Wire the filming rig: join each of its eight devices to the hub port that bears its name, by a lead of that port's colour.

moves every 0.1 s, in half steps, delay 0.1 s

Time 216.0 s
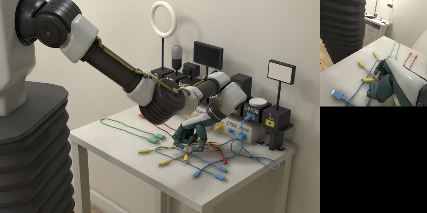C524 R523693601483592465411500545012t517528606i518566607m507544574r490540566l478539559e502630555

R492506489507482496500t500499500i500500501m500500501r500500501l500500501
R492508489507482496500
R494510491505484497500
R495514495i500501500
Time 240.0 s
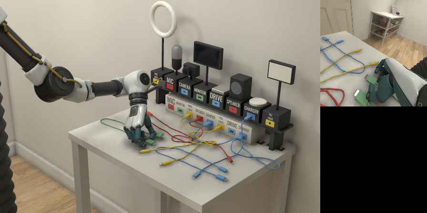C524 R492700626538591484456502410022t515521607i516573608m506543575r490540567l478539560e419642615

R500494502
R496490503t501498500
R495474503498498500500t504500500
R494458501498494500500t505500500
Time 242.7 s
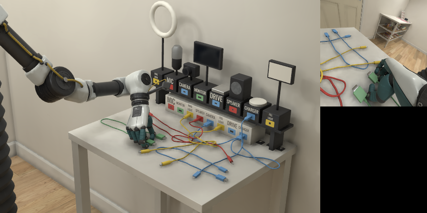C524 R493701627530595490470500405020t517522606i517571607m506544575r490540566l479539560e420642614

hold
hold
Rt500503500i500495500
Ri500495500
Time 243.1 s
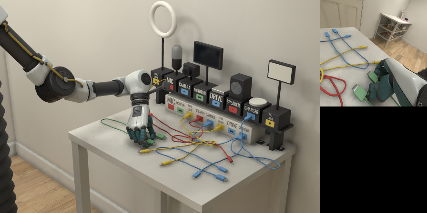C524 R493701627530595491470500405016t517525606i518567608m506543575r490540566l479539560e420642614

Rt499498500i500495500
Ri500495500
hold
Ri500496501
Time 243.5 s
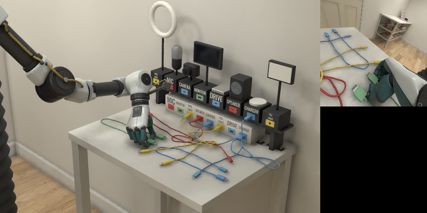C524 R493701626530595490469500405014t517524605i518562607m506543575r490540566l479539560e420642614

Ri500498501
Rt500509498i501492496m500500498r500500499l500500499
Rt501519494i503484490m500500497r500500497l500500497
Rt503526489i505479484m500500497l501500497
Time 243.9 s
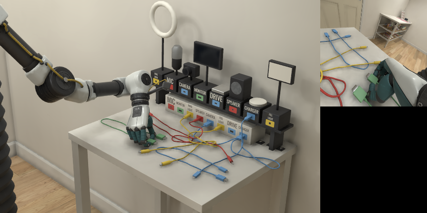C524 R494701627530595491470500405011t517526605i518559607m506543574r490540565l479539559e420642614

Rm500500497r500500497
R495496497t503525487i504475482m500500497r500500497l501501497
R495488497m500500497
R497476496m500500497r500500497
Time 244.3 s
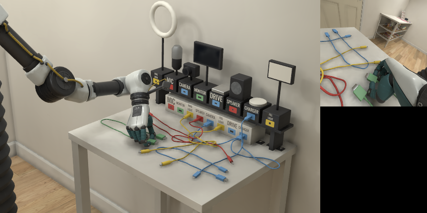C524 R493701627530595491470500405008t518529607i519560608m506544570r490540561l479540555e420642613

R498462498t502522486i505475482m500500497r500500497l500500498
R496466501t501518489i504478485m500500497l500500498
R498480500t500513491i503482488m500500497r500501497l500500498
Rt500514491m500500497l500501498
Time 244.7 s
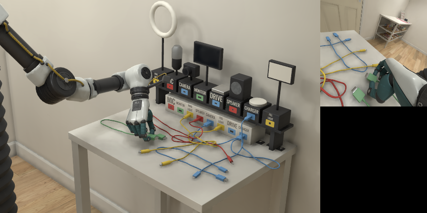C524 R493695627530595491470500405008t518530608i519561609m506544566r490540558l479540553e421641610

R498496500t501516490i504479486
Rt501518488i503477484m500501498r499501499
Rt502522485i505474480l500501499
R499494506500494500500t502523484i506474479r499502499
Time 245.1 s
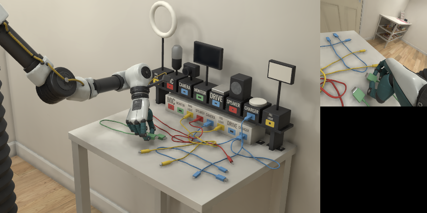C524 R493695627530595490470500405008t518530608i518561609m506544563r490541557l479541551e421641610

R503492514498486498500
R504490522497480496500
R506488527499474494500
R507486533501470494500
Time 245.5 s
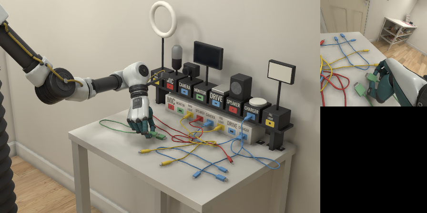C524 R495694630532594493480499402008t518530608i518561609m506545563r490543556l478542551e420642611

R509486533499468494500t502522485i506474481
R509486535499468494500t501518488i505478484m500501499r500501499
R510488537501466494500t500513491i504481488m500501498r500501498l500501499
R510490537501466494500t499509493i503485491
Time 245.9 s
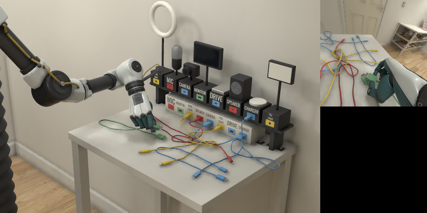C524 R497692638537593501504499400008t518530608i518561609m506545562r490543555l478542550e417644611

R510492537500468492500m500500499r500501500
R512494538503468493500m500500501r500500501l500499501
R512496540503468493500
R510496541503468493500
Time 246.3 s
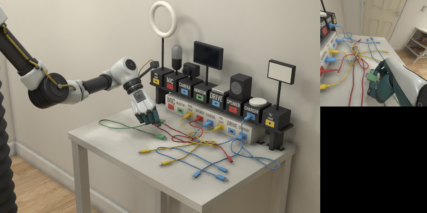C524 R500691646540591511528499404008t518530608i518561609m506546561r490544555l478542550e415646611

R511498543503466493500
R513498542503466493500
R513500542503468493500t500511493i504483490l501500500
R513500542503468495500
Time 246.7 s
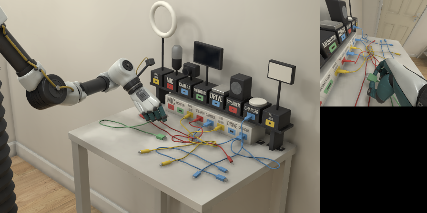C524 R503691656540589522550499414009t518530608i518561609m506546562r490543556l477542551e413647611

R513500542505468495500t499509494i503485491
R518504545505470495500
R523510544504476497500t500512492i504482489
R527514541502486498500t500515491i504480487
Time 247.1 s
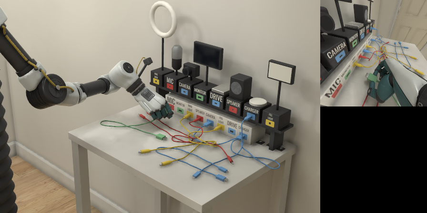C524 R507693666536587533568499427009t518530608i518561609m506546562r490543556l478542550e413647612

R528518537t501517489i505478485
R527514531t501520487i505476482
R522506526t501522485i505474480
R511500514
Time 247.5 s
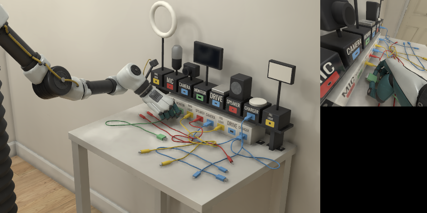C524 R513697673536587535571499430008t518530608i518561609m506546562r490543556l478542550e415644623

R503496504t501518488i505478484r500500499
Rt500513491i503481487m500500499r500501498l500501499
Rt500509494i503484491r500501499
hold
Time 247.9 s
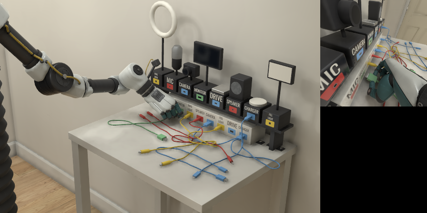C524 R514697675536587535571499430008t518530608i518561609m506546562r490544555l478542550e416642627

Rt499509493m500500501r500500501l500500501
hold
R498494498
hold
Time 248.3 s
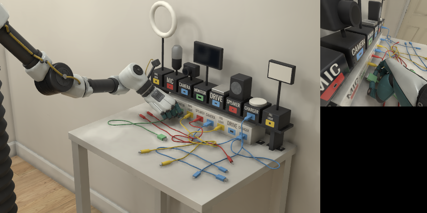C524 R514697675536587535571499430009t518530608i518561609m506546562r490544555l477543550e416642627

hold
R498496498
hold
R498496498498498500500
R500496502495496503500
R503494504493494504500
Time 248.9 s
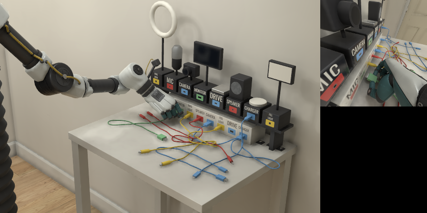C524 R514697675535587534571499430009t518530607i518561609m506546562r490544556l477543550e416642627

R501494504491494504500
R500496502491496504500
R501494506494498501500
R503494505
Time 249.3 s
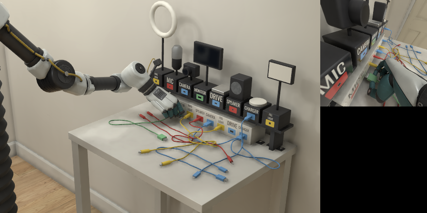C524 R515697675531590530574497433009t518530607i518561609m506546562r490544556l477543550e417641630

R503496505
R503494505500500500500
R502490508
R502490508t500512492i504482488r500499500l501499500
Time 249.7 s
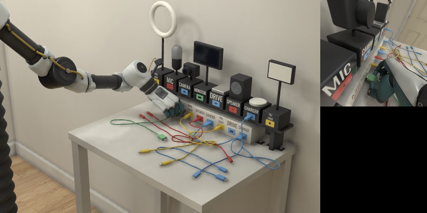C524 R516697676531591529574496433009t517530607i518561610m506546562r490544556l477543550e418639632

Rt501514491i504479486
Rt502517490i505477484
Rt503519488i506475482
Rt503521486i506474479
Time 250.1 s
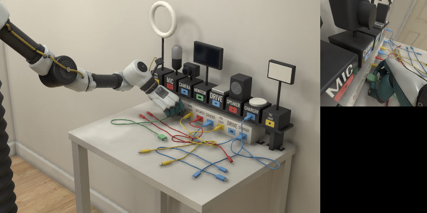C524 R517696677531591529574496433008t516530607i518561610m506546562r490543556l478542550e418638633

Rt503523485i506473478
hold
R501490506
R502488508504502497500
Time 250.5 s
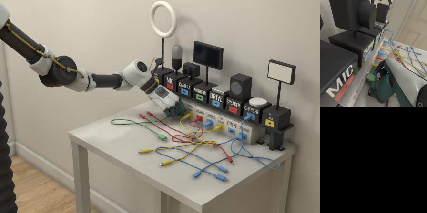C524 R517696677531591529574496433008t516530607i518561610m506546562r490543556l478542550e418638633

R504488511505504495500
R508490517
R508490519
hold
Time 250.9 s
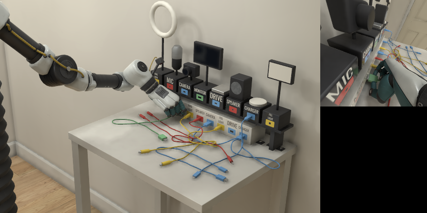C524 R517696677533590529572496431008t513531607i518562610m506546562r490543556l478542550e419638635

R503488516502500498500t508521486
hold
R500492512502500500500
hold
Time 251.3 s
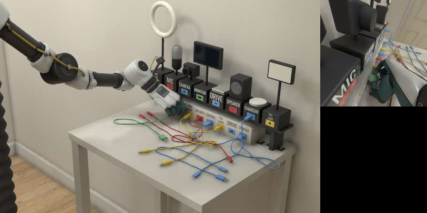C524 R518695678534589529572495431007t514532607i518563610m506546562r490543556l478542550e419637636

hold
R499494506t503513494i503482489
R498496500t500501499i500498499
Rt499498500i499502500
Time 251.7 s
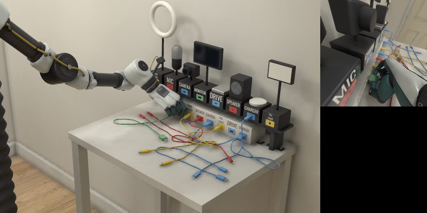C524 R518695678534589530572496431007t515532607i519562610m506546562r490543556l478542550e419637635

R498494500t499495501i498504500
R491496494504504499500t500492500i498508499m500499502r500499502l500499501
R482498483506508501500t502494500i499507498m500499506r500498504l500499503
R479502480508508500500t502498499i499504498l501498506
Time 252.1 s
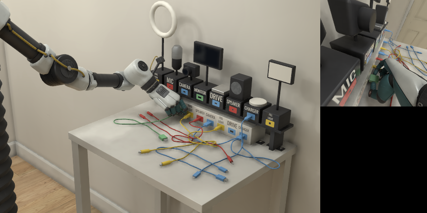C524 R518695678534589531572497430014t514527607i518566610m506545563r490543556l478541551e418638634

R479504480506508499500t502500500i500500499m500500506r500499506l500500504
R485504487504504499500i500498500m500500506r500499505l500500502
Rt501501500i500498500m500499505r500500504l500500502
Rm500499504r500500502
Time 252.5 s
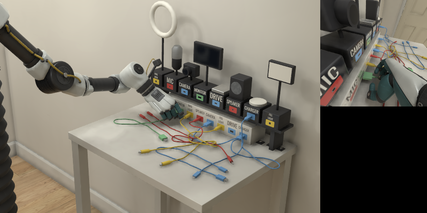C524 R514697674536587533568500427018t516525607i517570608m506544570r490541562l478540556e416642628

Rr500500502
Rt501504500i501495500l501499503
R503496495498492500500
R507494493498484502500t501504500i501495500r500500501
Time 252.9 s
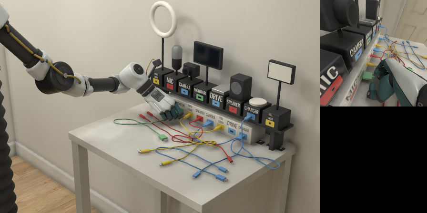C524 R514697674536587533568500427015t517526606i517568608m506543574r490540565l478540558e416642628

R505494493498486502500i500495500
Rt500502500i500495500
Rt500497500i501495500
Ri501495500
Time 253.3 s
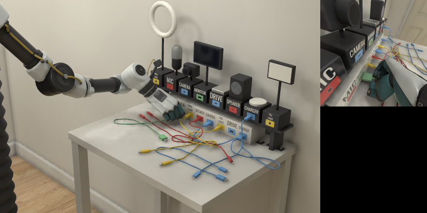C524 R515697673532588535574500433008t518530607i518561608m506543574r490540566l479539560e417642625

Ri501495500
Ri500495500
Ri501494500
R496496501500502500500t500502499i500498498
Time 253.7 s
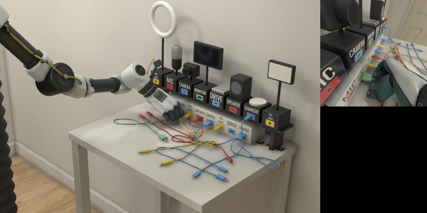C524 R515697673532588535574500433008t517527607i519556609m506543574r490540566l479539560e417642625

R495496505500508500500t500509497i501494495m500500498r500500498l500500498
R494496509500512500500t501515495i502489492m500500497r500500497
R494494511500512500500t501511496i502492495m500500497l501500497
R499492513t501511495i502489494m500500497r500500497l501501497
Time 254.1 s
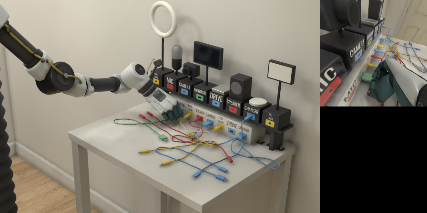C524 R515697673533588533570500429003t517531606i519554607m507544573r490540565l479539558e417642627

R505492515t502512493i503486492m500500497r500500497
R508490519t502514492i503483490m500500497l500500498
R508490519502500498500t502515490i503481488m500500497r500500497l500500498
Rt503516490m500500497l500500498
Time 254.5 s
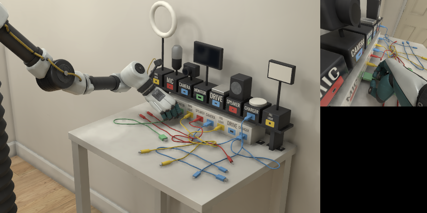C524 R514697674534589531568500427002t517533607i518555609m507544569r490540561l479540555e417640630

Ri505480487m500500497r500500497l500501498
Rt502517489i504480487m500500497l500501498
R504492511
R502488512m500501498r499501498l500501498
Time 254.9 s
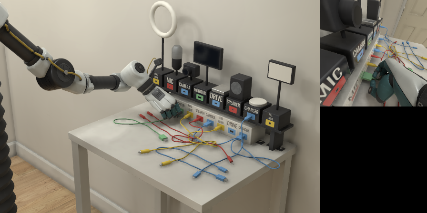C524 R515697675535588532568500426001t517533607i519555609m507544565r491540558l479540553e417640631

R499484513
R501482516
R504486518t502518488m500501499r500502499l500501500
R504484518
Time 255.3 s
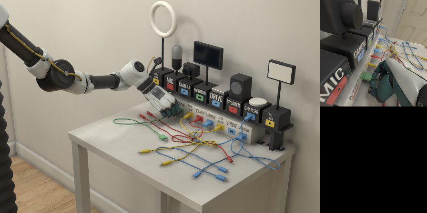C524 R514696675534589531568500426002t517533608i519554609m507545563r490541556l478541551e417641631

R502484520
R506488517
R507492515
R507490515
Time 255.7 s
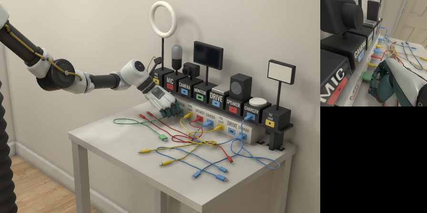C524 R514696675534589531567500426002t517533608i519555609m507545562r490543556l478542551e417640631

R505488515
hold
hold
R502492508t503518490
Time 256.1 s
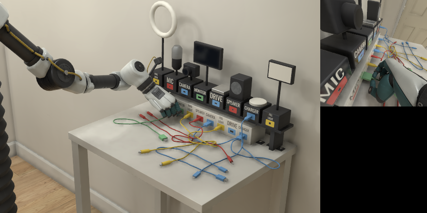C524 R514696675534589531567500426002t517533608i519555609m507545562r490543556l478542551e417640631

R498494500500498500500t502513493i503486490m500499503r500499502l500499501
R492486491t501504496i501500496m500499506r500498506l501497503
R482478483500498500500t500497500i499509498m500497509l501498505
R467472468502494500500t500496500i498511498m500499509
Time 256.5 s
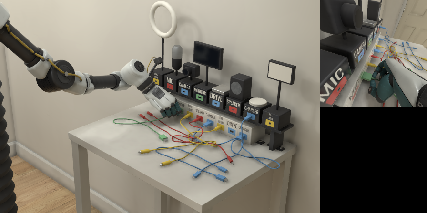C524 R514695675534589532568500427002t517533608i519555609m507544565r490541558l478541552e417641629

R459470459502488498500t500493502r500500502l500499503
R465476470500478500500t500497499i499504500m500500502r500500502l500500502
R477484488498468500500m500501501r500500502
R488492502498464500500i500499500r500500502l500500502
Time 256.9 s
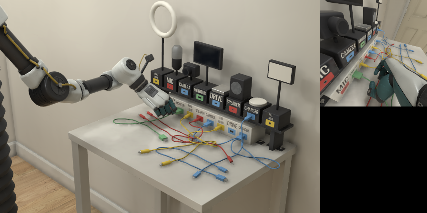C524 R507690668531588535574500433010t518529607i517565607m507543574r490541563l478539557e414646612

R491496508498462502500r500500502
R493494507500462502500r500500502l500500502
R491494508500462500500
R491494506498464500500l501500501
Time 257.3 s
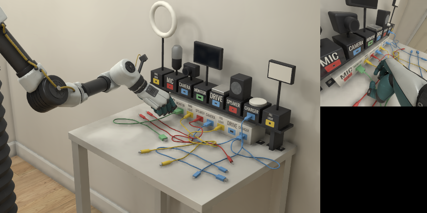C524 R505689669520589541590500456010t518529606i518565607m507544574r490541565l478539559e416645602

R491494506498464500500
R493494507498462500500
R493494507498462500500
R493494507498464500500
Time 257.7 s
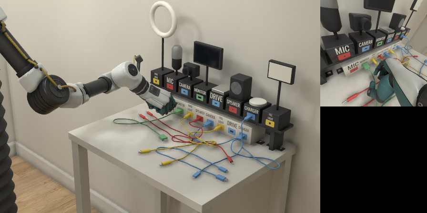C524 R503689671508590544598500482010t518529606i518565607m507544574r490541566l479539560e418642595

R491494508500464500500
R492494510500464498500
R491496508498464498500
R488500511498464500500
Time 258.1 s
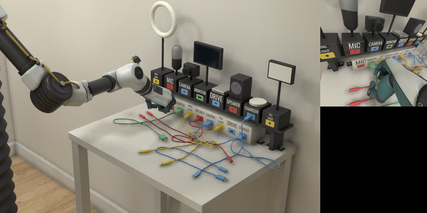C524 R501688673497590543600499509010t518529606i518565607m507544574r490541566l479539560e422639591

R486500513498464500500
R485504517498466498500
R484508520498468498500
R482510520498470500500
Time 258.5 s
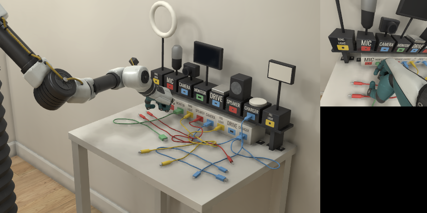C524 R499690675486591540594500534010t518529606i518565607m507544574r490541566l479539560e425636591

R481510518500472500500
R483508516500474498500
R486506511498480498500
R491500508
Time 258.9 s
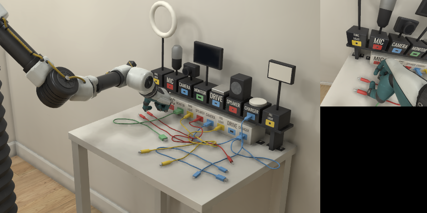C524 R495693679479591535585499553010t518529606i518565607m507544574r490541566l479539560e426636594

hold
R498496498500500500500
R498496498
hold
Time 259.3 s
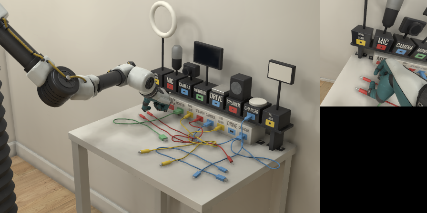C524 R494693680477591534582500557010t518529606i518565607m507544574r490541566l479539560e426636596

hold
hold
R496498501
hold
hold
R498496500
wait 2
R496500503500494500500t500498500i500502500
